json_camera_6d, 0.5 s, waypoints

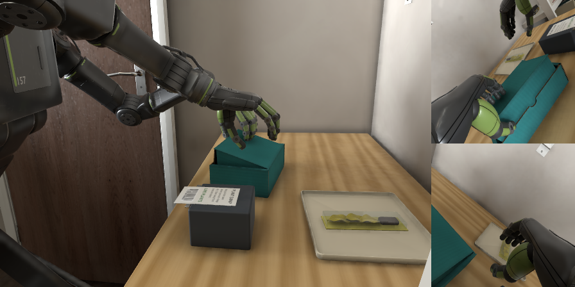R 86 -12 717, 38 87 32, 92 -37 -10, 50, tips 15 14 124, 21 80 126, 4 79 125, -13 80 122, -27 82 110. L 62 -17 947, 24 97 5, -65 12 75, 56, tips 15 -13 124, 21 -85 126, 4 -82 125, -12 -77 122, -28 -79 109. Base. Camera 347, -3 -96 -28
{"right": {"position": [0.086, -0.012, 0.717], "rotation": [-0.027, -0.330, 0.944, 0.924, -0.368, -0.102], "gripper": 0.050, "thumb": [0.015, 0.014, 0.124], "index": [0.021, 0.080, 0.126], "middle": [0.004, 0.079, 0.125], "ring": [-0.013, 0.080, 0.122], "little": [-0.027, 0.082, 0.110]}, "left": {"position": [0.062, -0.017, 0.947], "rotation": [-0.716, 0.217, -0.664, -0.654, 0.123, 0.746], "gripper": 0.056, "thumb": [0.015, -0.013, 0.124], "index": [0.021, -0.085, 0.126], "middle": [0.004, -0.082, 0.125], "ring": [-0.012, -0.077, 0.122], "little": [-0.028, -0.079, 0.109]}, "base": [0.000, 0.000, 0.000]}

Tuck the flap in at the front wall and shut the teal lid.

{"right": {"position": [0.087, -0.012, 0.717], "rotation": [-0.028, -0.331, 0.943, 0.924, -0.369, -0.102], "gripper": 0.050, "thumb": [0.015, 0.014, 0.124], "index": [0.021, 0.080, 0.126], "middle": [0.004, 0.079, 0.125], "ring": [-0.013, 0.080, 0.122], "little": [-0.027, 0.082, 0.109]}, "left": {"position": [0.055, -0.007, 0.946], "rotation": [-0.575, 0.238, -0.783, -0.816, -0.093, 0.571], "gripper": 0.061, "thumb": [0.015, -0.010, 0.124], "index": [0.021, -0.085, 0.126], "middle": [0.004, -0.084, 0.126], "ring": [-0.012, -0.081, 0.122], "little": [-0.028, -0.082, 0.109]}, "base": [0.000, 0.000, 0.000]}
